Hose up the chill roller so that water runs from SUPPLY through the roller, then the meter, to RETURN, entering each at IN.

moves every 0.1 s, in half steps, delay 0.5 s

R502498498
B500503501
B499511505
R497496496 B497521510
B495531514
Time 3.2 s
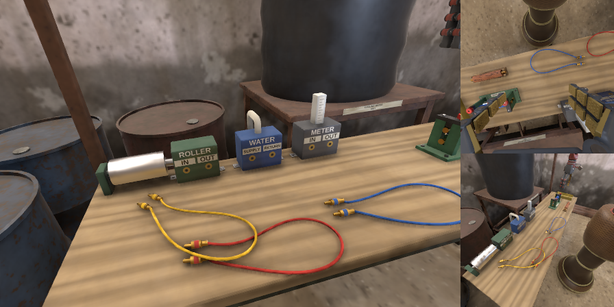C529 R634521378500600499400500496132e627385297

B494540518
B493547522
B492552524
B491554525
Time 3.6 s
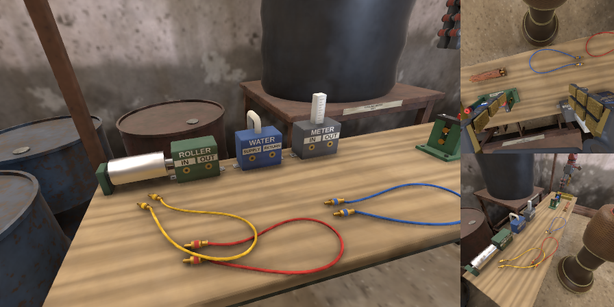C529 R631521378500600499400499495132e625385297

B491555525
B492553525
B493549523
B494542520
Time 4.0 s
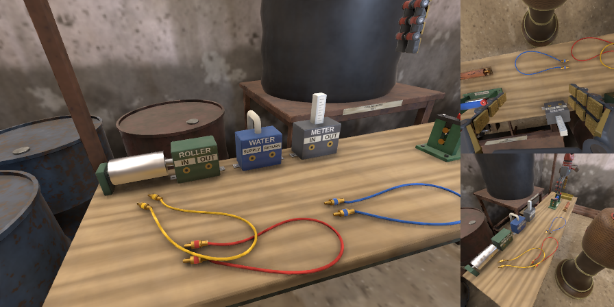C529 R604520374500600499401500489132e606385293

B495534516
B496524511
B498514506
hold
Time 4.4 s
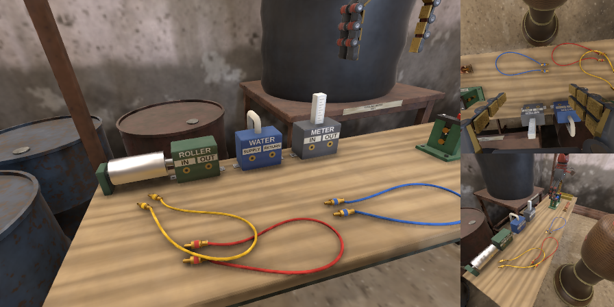C529 R572520367500600499402500482132e580385287

hold
hold
hold
hold
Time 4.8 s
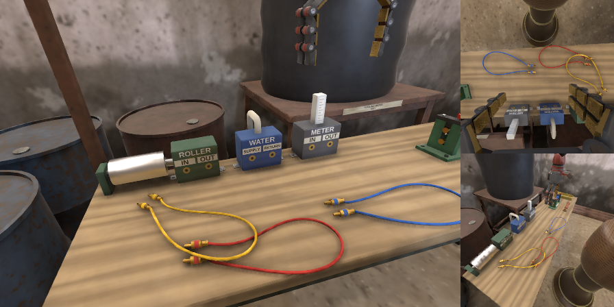C529 R554520362501600499403501478132e563385282

hold
hold
hold
hold
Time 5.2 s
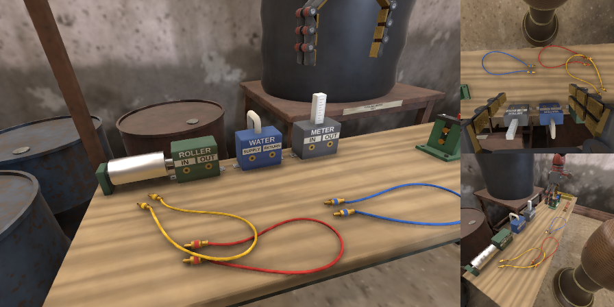C529 R555521363500600499403500478132e562385282

R508514499500496500460
R510532499500490500460
R514546500500482500460
R514548502502472500500
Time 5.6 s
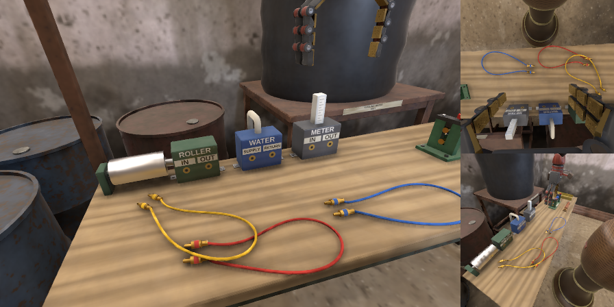C529 R554520362500600499403500477132e562385281

R516552500502466500460
R516552500500462500460
R516552502500462500460
R514552502502462500460
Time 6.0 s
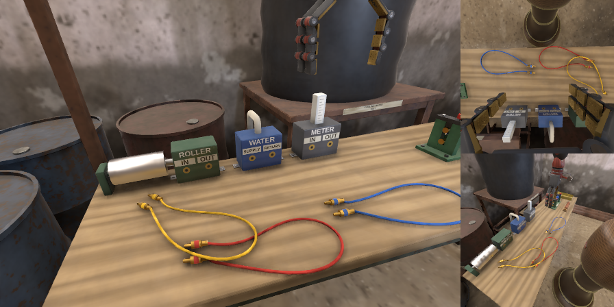C529 R555525362500600499404500473131e562386284

R514552500502460500460
R516552500502460500460
R516552500500462500460
R514552500500462500464
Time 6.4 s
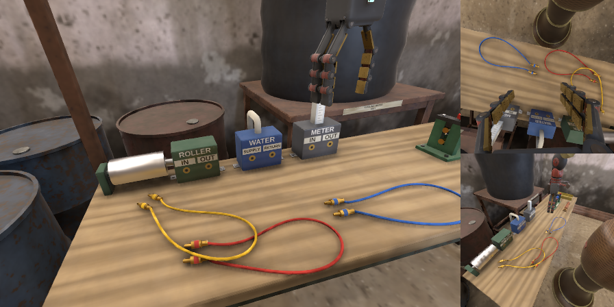C529 R558538363500600499416500446095e563392292

R514552502502460500500
R514552500502460500500
R514552498502462500500
R514552500500462500500
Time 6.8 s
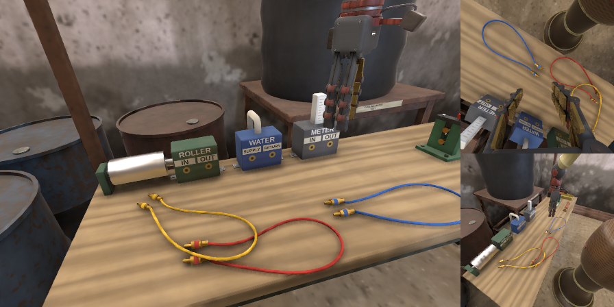C529 R561549364501600499432500426063e563397298

R514552500500462500500
R512552500502460500500
R510554501502460500500
R510552501502462500500
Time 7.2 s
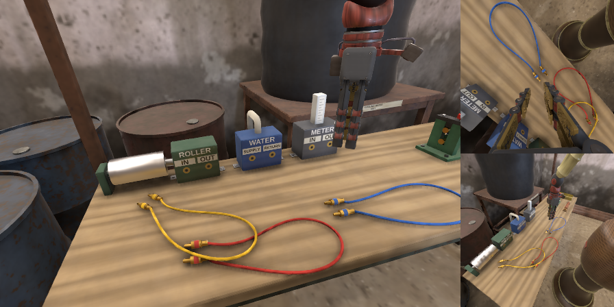C529 R564562364500600500460500408031e565405306

R510550501500464500500
R510548499500468500500
R510548499502474500500
R508548499502482500500
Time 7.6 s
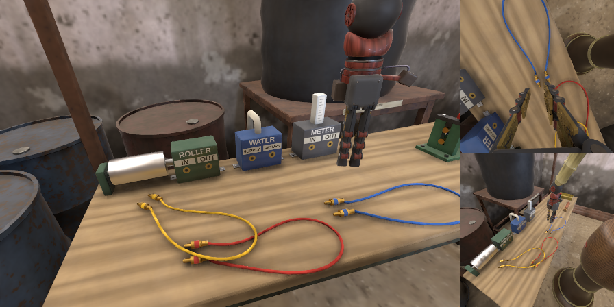C529 R566573365500600499484499401031e566411312

R506538499
R502526498
R500512498
hold
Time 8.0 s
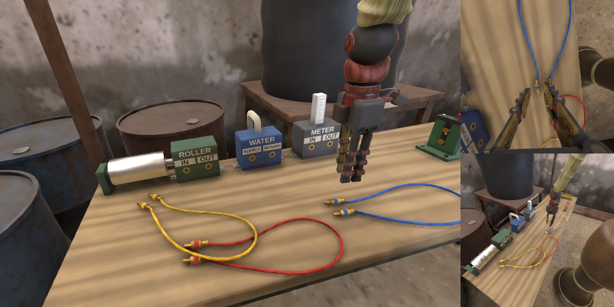C529 R568584365500600499510499400031e567420318

hold
hold
hold
hold
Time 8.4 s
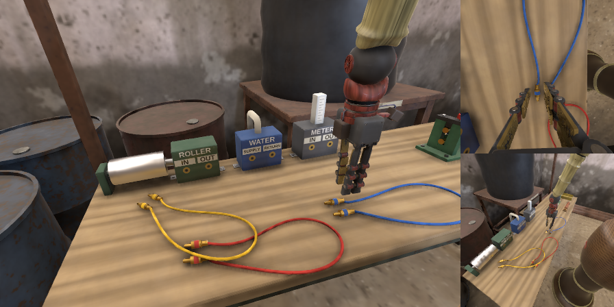C529 R570592366500600500515500401031e568427322

R502496498
R502494498
hold
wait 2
R499508496
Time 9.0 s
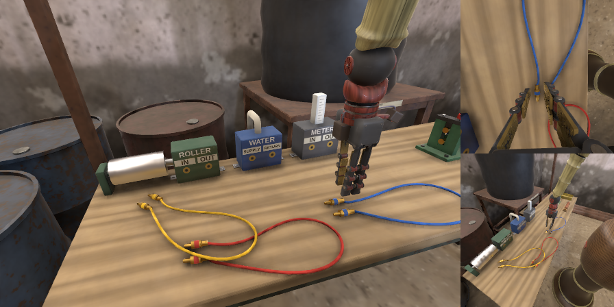C529 R569593366500600500515500401031e568427323

R497522496500502502500
R497532496500504502500
R500534498500506500500
R499530496
R500524498502502500469
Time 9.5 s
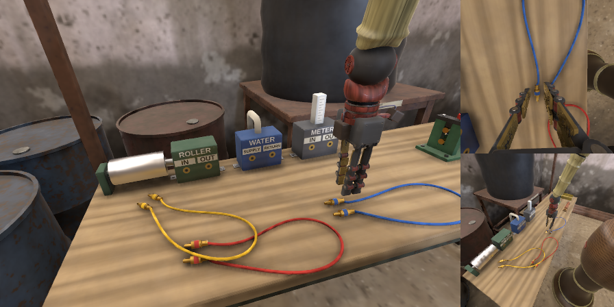C529 R570592366500600500515500401031e568428323

R499518496
R501512496
hold
R500498498
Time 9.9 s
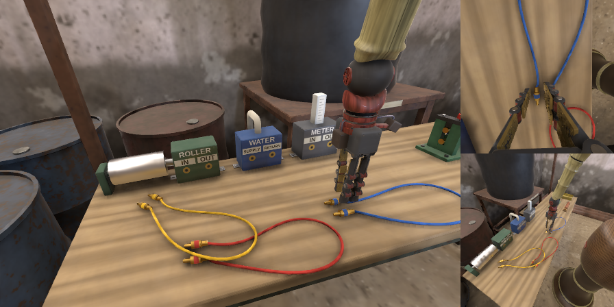C529 R569600365500600499512499401031e568434326

hold
hold
hold
hold
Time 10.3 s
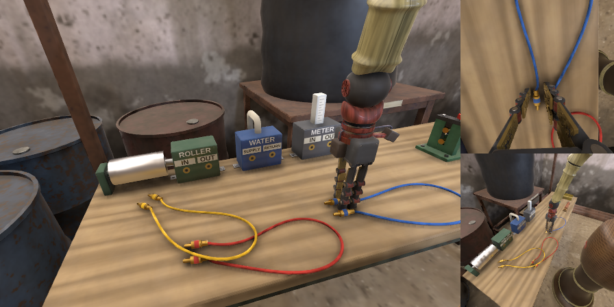C529 R569603365500600500512500401031e568436327

hold
hold
R502482502
R505466507
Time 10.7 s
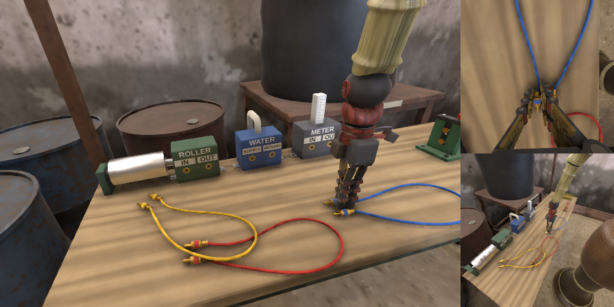C529 R569604365500600500512500401013e568436327

R506454511500506500500
R507454509500514500500
R508456513500524500500
R510462517500530500500
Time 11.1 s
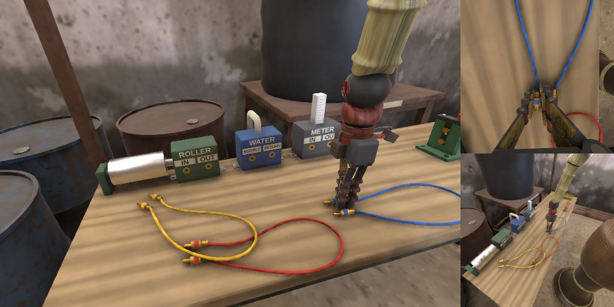C529 R569604365500600500512500401011e568436327

R513466522498534500500
R516468526498536500500
R516472532500536500500
R519480534500536500500
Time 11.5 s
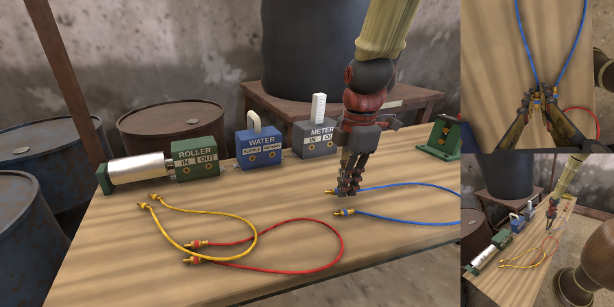C529 R571595367500600500505500400011e569429324

R519486536500536500500
R519490538502536500500
R521494538502536500500
R521496536500536500500
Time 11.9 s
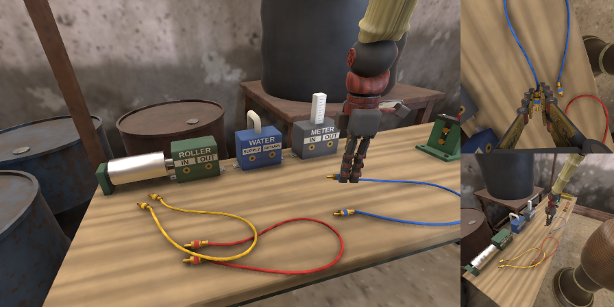C529 R573588373500600500479500402011e571426323

R519496538500538500500
R519498538502538500500
R517500538502536500500
R517500538500536500500
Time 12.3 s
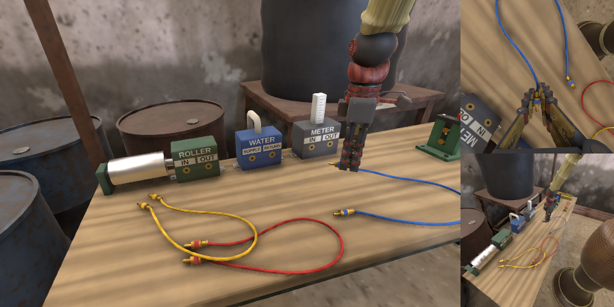C529 R577586380500600500457500410011e573428325

R515504538500536498500
R513506539502536498500
R511508537502536500500
R511508537502534500500
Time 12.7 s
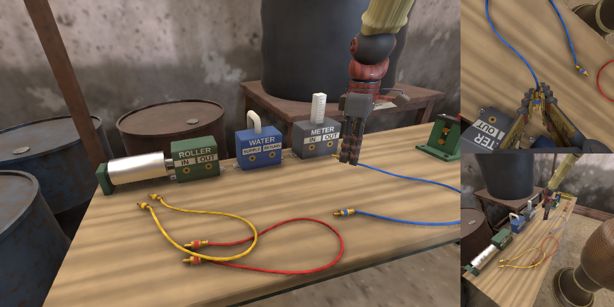C529 R582586389500600500434500425011e575431328

R508508533500530500500
R506510531500526500500
R504514534502518500500
R505514536502510500500
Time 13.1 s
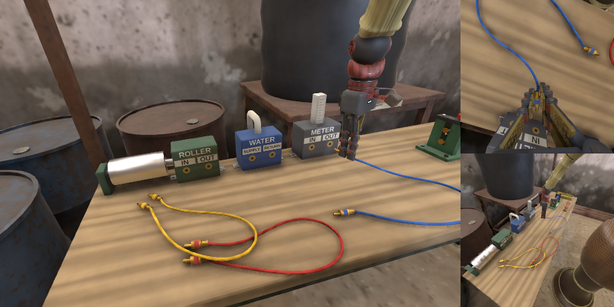C529 R585588397501600499416500445011e577437331

R504512528
R503506520502502500500
R501500510
hold
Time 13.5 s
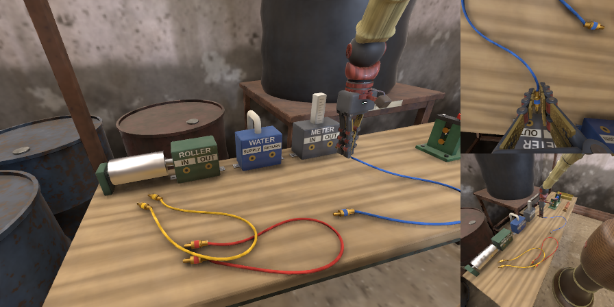C529 R588591406500600499406500467011e578445336

hold
hold
hold
hold
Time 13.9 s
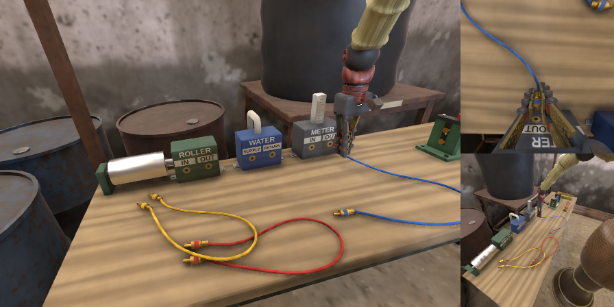C529 R588594412500600499405500470011e579450338

hold
R497496496
hold
hold
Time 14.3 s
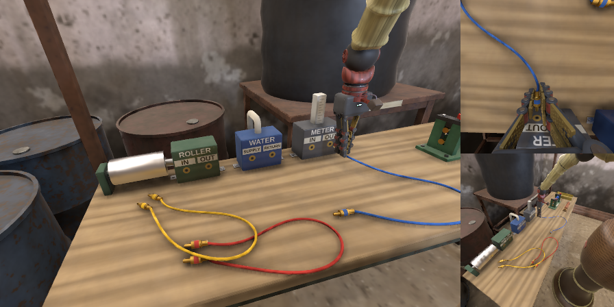C529 R589594412500600500405500470011e579450338

hold
R495496509498500500500
R492496519
R493496521
R494496517
R494496513
R495494511
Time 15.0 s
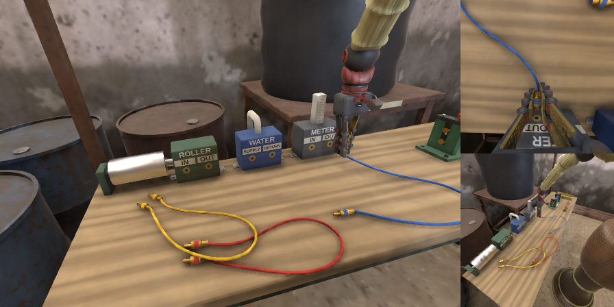C529 R588594412500600500405500470011e579450338

R495494511504502501500
R493492511
R495492511
hold
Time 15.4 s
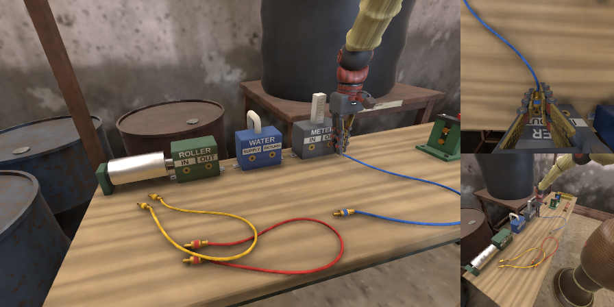C529 R587595417500600498405500470011e578454340

R497492506504498499500
hold
hold
R495490509
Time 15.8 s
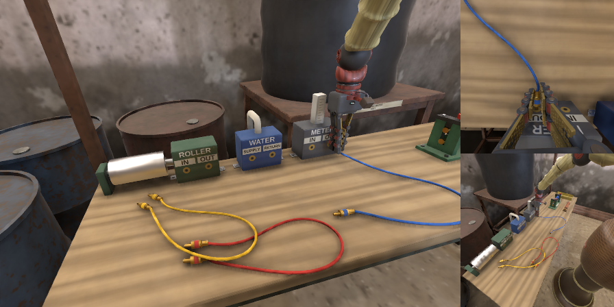C529 R587595419500600499404499471011e578455340

R494488513504500501500
R492488517506500501500
R493486523508498503500
R491484527508498503500
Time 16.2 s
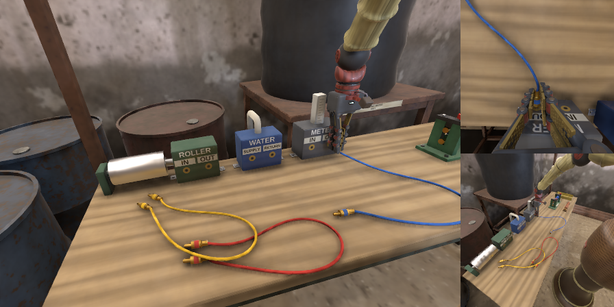C529 R587595419500600500404500471011e577455340

R490482532
R491482536510500501500
R491480536512498502500
R491478538
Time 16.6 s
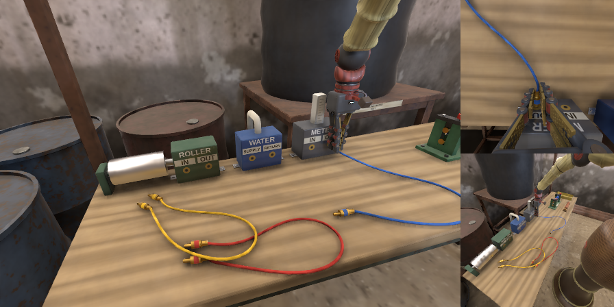C529 R586595420500600500404500471011e577456341

R491478536
R491482527510500501500
R494486517506500499500
R497490504502500498500
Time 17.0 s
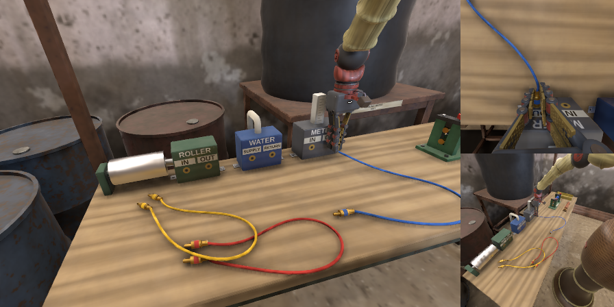C529 R586595421499600500404499471011e577458341

R499494494500500498500
R499496492
hold
hold
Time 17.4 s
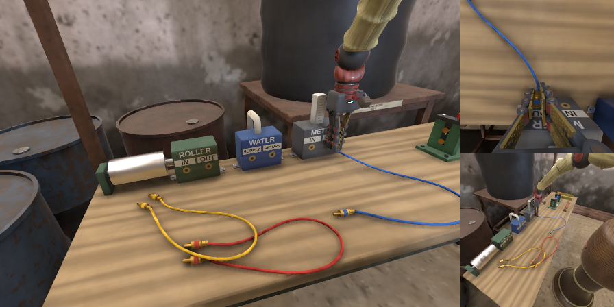C529 R586595421499600500404499471011e577458342

R497496492500498500520
hold
hold
hold
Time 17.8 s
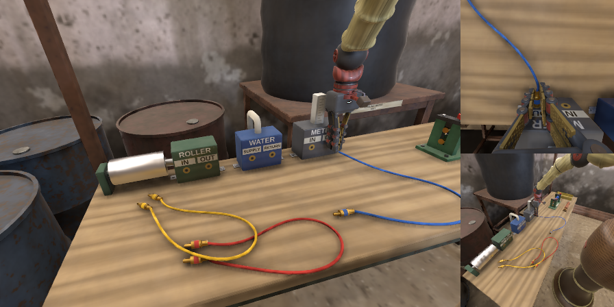C529 R586595421500600499404500471011e577457341

R499496492
hold
hold
hold
R499488494
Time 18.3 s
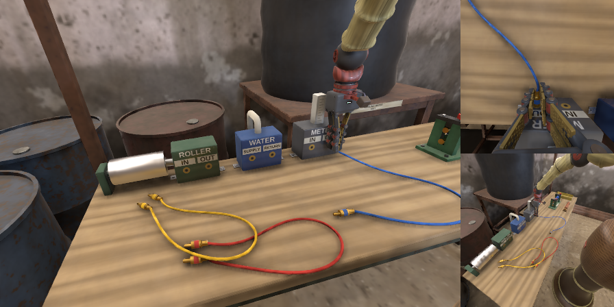C529 R586595421500600499404500471013e577456341

R500472486
R501460476
R501454464500496500500
R499460458500488500500
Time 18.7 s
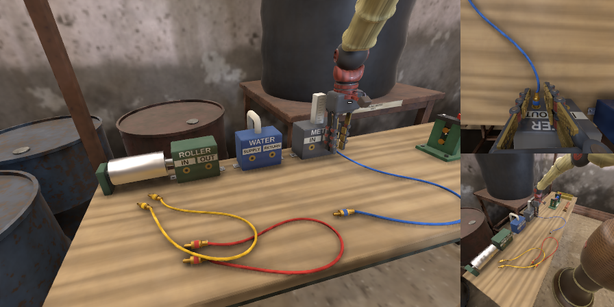C529 R586595420500600499404500470031e577456341

R494470456500478500500
R490480453498470500500
R487486449498466500500
R485490447500464500500
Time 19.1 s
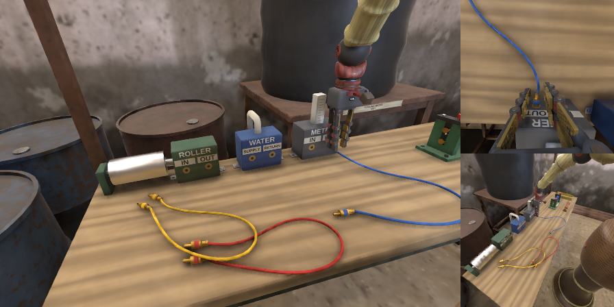C529 R586591418500600499405500470031e577451339

R485494446500462500500
R485496444500462500500
R485498444500462498500
R485496446500462498500
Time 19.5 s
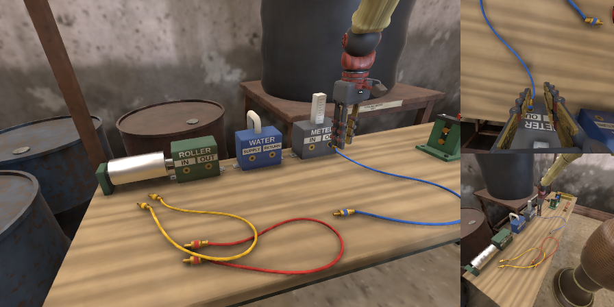C529 R586584409500600500410500457031e577441334

R485496446498462500500
R485496447498462500500
R485498446500462500500
R485498447500462500500
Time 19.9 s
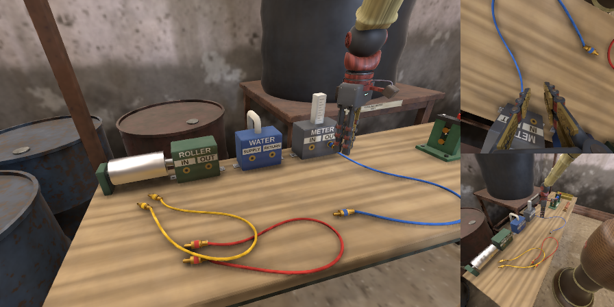C529 R583584398500600500425500434031e576434330

R487498443498464500500
R487498445500464500500
R485498446500462500500
R485500446500462500500
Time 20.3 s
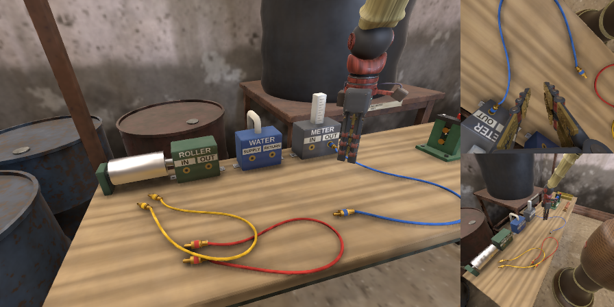C529 R579584386501600500450500414031e573427325

R485504447498462500500
R487508449498464500500
R488512455500468500500
R488518457500472500500
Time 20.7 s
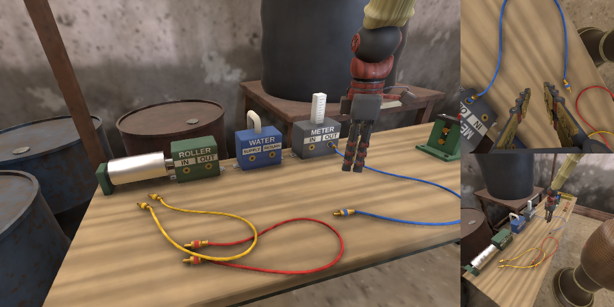C529 R577584376500600500472500404031e572424322

R489524459500478500500
R491524463500488500500
R494520472
R498510484
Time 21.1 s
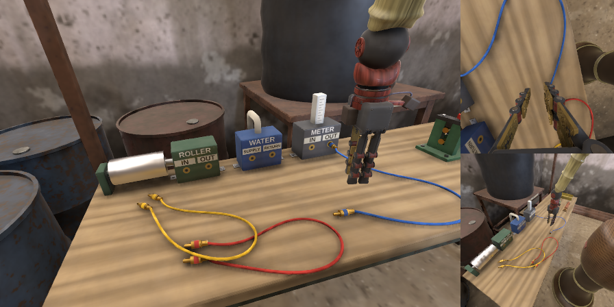C529 R573586364500600500502500400031e570422318

R499504490
hold
hold
hold
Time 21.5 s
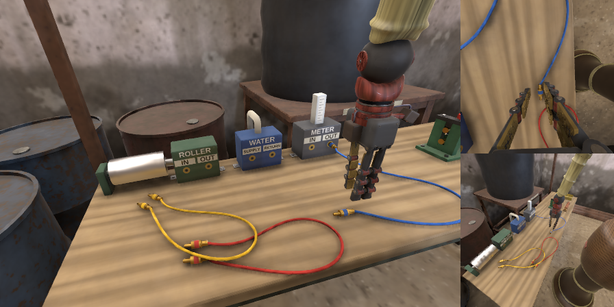C529 R571590357500600500515500401031e569423318

hold
hold
R502496500
hold
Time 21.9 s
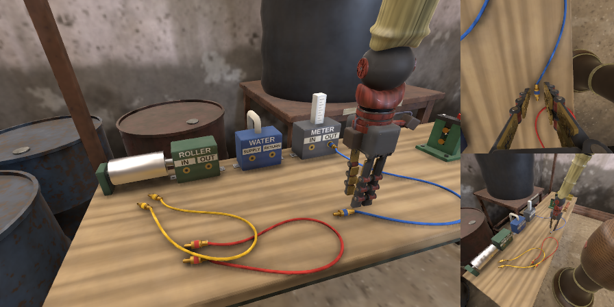C529 R571592355500600500515500401031e569424319

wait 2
R501510496500502500500
R501524494500506502500
R501532492500508502500
R501530496500508500500
R501528496500506500500
R500522498
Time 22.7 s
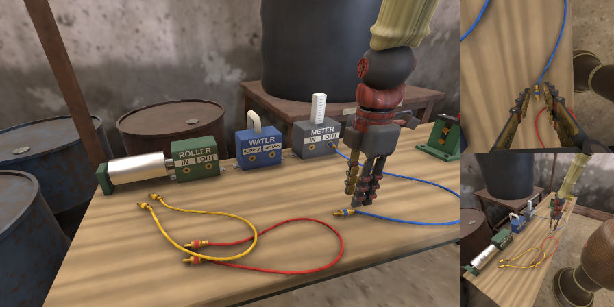C529 R571592355500600500515500401031e569424319

R499518496
R500510498502500500469
R500504500
R500500502
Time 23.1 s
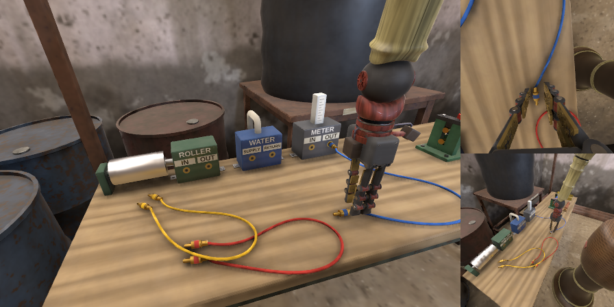C529 R571599354500600500510500401031e570430322

hold
hold
hold
hold
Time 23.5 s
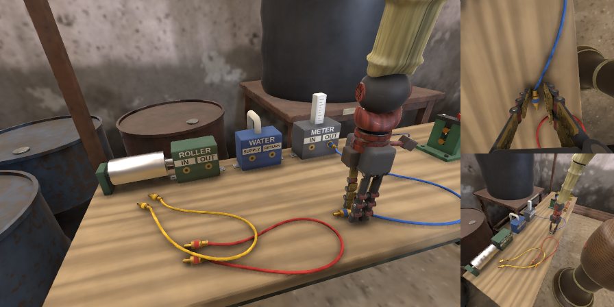C529 R571603354500600500509500400031e570434324

hold
hold
hold
hold
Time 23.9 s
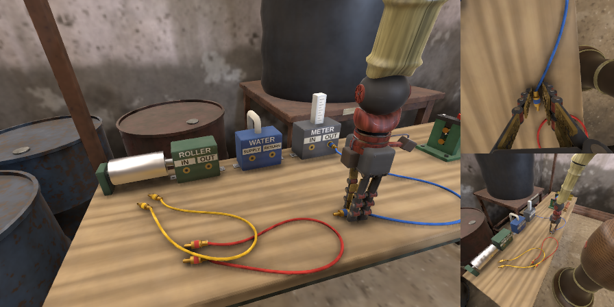C529 R571604355500600500509500400021e570434324

R496480503
R493462505500502500500
R489450509500510500500
R487448512500516500500
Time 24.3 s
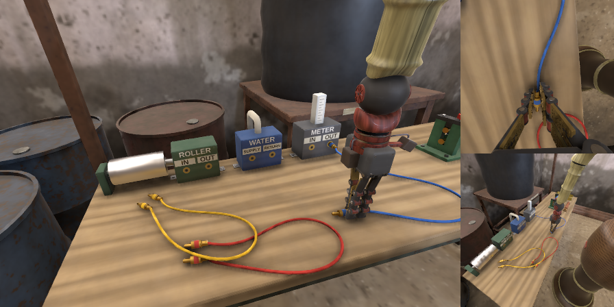C529 R571604355500600500509500400011e570434324

R484452516498526500500
R481456521498532500500
R475464527500536500500
R470468534500538500500
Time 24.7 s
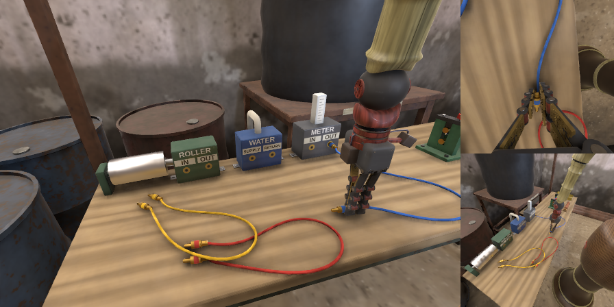C529 R570599355500600500508500400011e569429322

R466478535500540500500
R464486537500540500500
R465492539500538502500
R464496537500538502500
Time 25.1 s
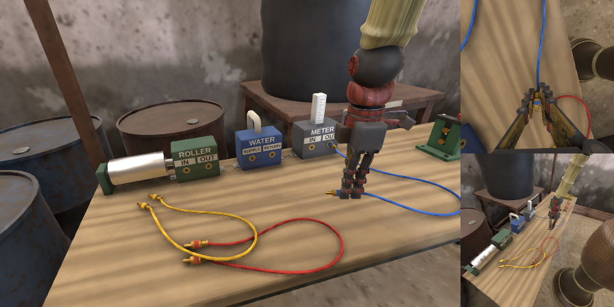C529 R567591359500600500491500400011e567424319

R466496537500538502500
R465496539502540500500
R467498539502540500500
R465500539502538502500
